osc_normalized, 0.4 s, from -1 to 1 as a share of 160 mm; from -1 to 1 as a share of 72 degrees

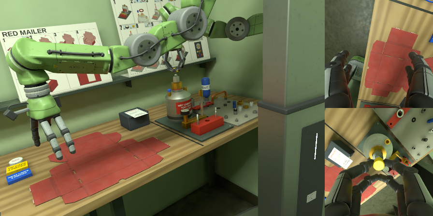R 406 195 265, -1 -1 -100, -56 -83 1, 16, tips 18 -16 145, 18 16 146, -18 4 141, -18 -6 142. L 74 765 179, 0 0 -100, 92 40 0, 126, tips 18 74 147, 18 -74 147, -18 -74 147, -18 74 147. Base. Camera -633 701 458, 88 -35 -31, -41 -91 -12

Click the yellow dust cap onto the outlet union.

[0.007, 0.011, -0.019, 0.000, 0.000, 0.000, 0.98, 0.000, -0.063, 0.049, 0.000, 0.071, 0.076, 0.000, 0.075, 0.072, 0.000, -0.077, 0.067, 0.000, -0.002, 0.002, 0.000, 0.000, 0.000, -1.00, 0.000, 0.000, 0.000, 0.000, 0.000, 0.000, 0.000, 0.000, 0.000, 0.000, 0.000, 0.000, 0.000, 0.000, 0.000]
